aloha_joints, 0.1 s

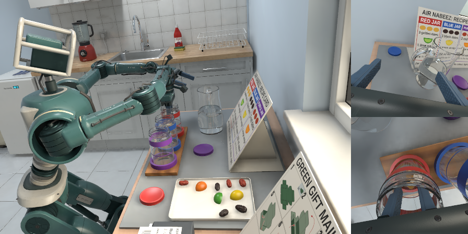R joints 100 -5 -92 65 100 -92 92, 476 90 117, 0 0 -100, -37 -93 0, 30. L joints 109 65 -108 96 -62 20 -22, 619 253 216, 74 -56 -36, -60 -80 0, 110. Torso joints 262. Base. Camera 265 -1125 637, 17 90 -39, 96 -24 -12
[1.897, 1.129, -1.890, 1.671, -1.081, 0.354, -0.379, 1.00, 1.748, -0.083, -1.598, 1.130, 1.744, -1.612, 1.598, 0.27, 0.262, 0.000, 0.000, 0.000]

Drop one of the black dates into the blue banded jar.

[1.897, 1.129, -1.890, 1.671, -1.081, 0.354, -0.379, 1.00, 1.797, -0.094, -1.557, 1.092, 1.771, -1.671, 1.608, 0.27, 0.262, 0.000, 0.000, 0.000]
